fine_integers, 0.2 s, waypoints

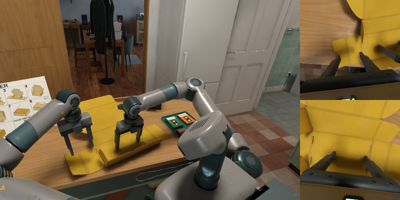R 548 17 917, 18 1 -98, 7 -100 0, 116. L 537 252 994, 1 -8 -100, 5 -100 8, 78. Base. Camera -177 358 1631, 73 -47 -49, -52 -85 5
54761,1735,91658,-31204,-1049,-2827,11562,53723,25218,99442,30620,724,84,7838,0,0,0

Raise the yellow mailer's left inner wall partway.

54795,1652,90478,-31214,-1055,-2775,11574,53551,28755,95497,30305,701,112,7838,9,4,-5
